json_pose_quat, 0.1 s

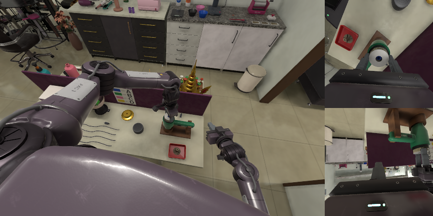R 512 -92 234, 75 44 -50, -51 86 0, 0. L 510 142 180, 0 0 -100, 71 70 0, 56. Base. Camera 121 27 883, 51 21 -84, 38 -93 0
{"right": {"position": [0.512, -0.092, 0.234], "rotation": [0.484, -0.228, 0.835, 0.130], "gripper": 0.000}, "left": {"position": [0.510, 0.142, 0.180], "rotation": [0.003, -0.387, -0.922, -0.001], "gripper": 0.056}, "base": [0.000, 0.000, 0.000]}

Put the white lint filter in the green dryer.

{"right": {"rotation": [0.483, -0.228, 0.835, 0.129]}, "left": {"position": [0.510, 0.142, 0.176], "rotation": [0.002, -0.387, -0.922, -0.001], "gripper": 0.054}}
